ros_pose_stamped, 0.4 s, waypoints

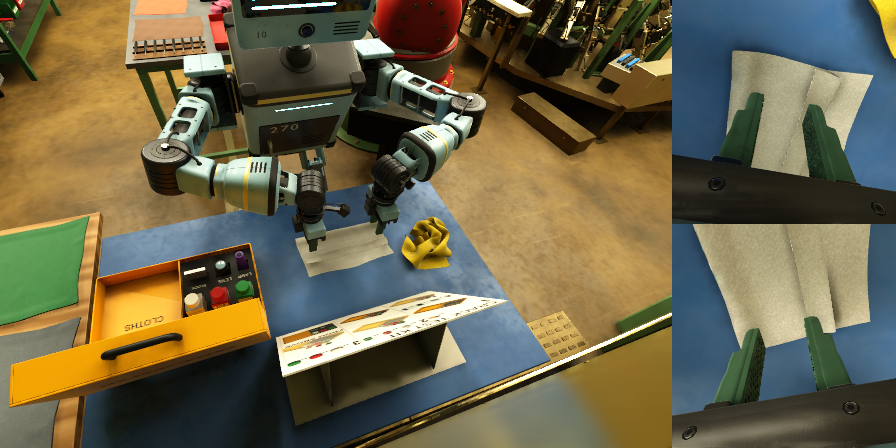R 495 -70 53, -1 0 -100, 100 1 -1, 33. L 492 130 54, -1 1 -100, 100 1 -1, 33. Base. Camera 991 -206 812, -56 23 -80, 31 95 6
right_pose: {position: {x: 0.4953, y: -0.0701, z: 0.0533}, orientation: {x: -0.704, y: -0.710, z: 0.002, w: 0.004}}
right_gripper: {position: 0.0331}
left_pose: {position: {x: 0.4923, y: 0.1297, z: 0.0536}, orientation: {x: -0.703, y: -0.711, z: 0.001, w: 0.006}}
left_gripper: {position: 0.0329}
base: {forward: 0.0000, left: 0.0000, turn_left: 0.000}

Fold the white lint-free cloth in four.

right_pose: {position: {x: 0.4690, y: -0.0689, z: 0.0308}, orientation: {x: -0.704, y: -0.710, z: -0.005, w: -0.002}}
left_pose: {position: {x: 0.4680, y: 0.1274, z: 0.0315}, orientation: {x: -0.703, y: -0.711, z: -0.002, w: 0.003}}
